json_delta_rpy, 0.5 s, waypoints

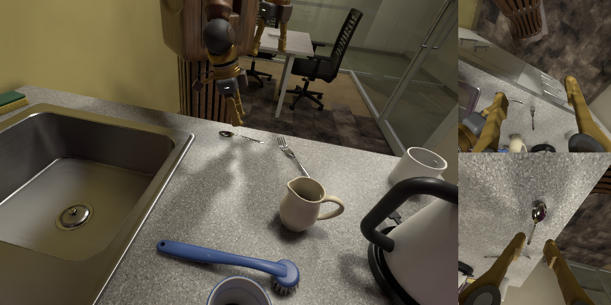R 515 -169 983, 21 24 -95, -75 67 0, 35. L 404 2 1119, 0 0 -100, 0 100 0, 100. Camera 952 -508 1309, -62 46 -64, 53 84 8

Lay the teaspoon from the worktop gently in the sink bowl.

{"right": {"position": {"x": 15.3, "y": 11.2, "z": -59.7}, "rotation": {"roll": -0.2, "pitch": 0.2, "yaw": -0.2}, "grip": 0.26}, "left": {"rotation": {"roll": 0.0, "pitch": -0.1, "yaw": 0.0}}}
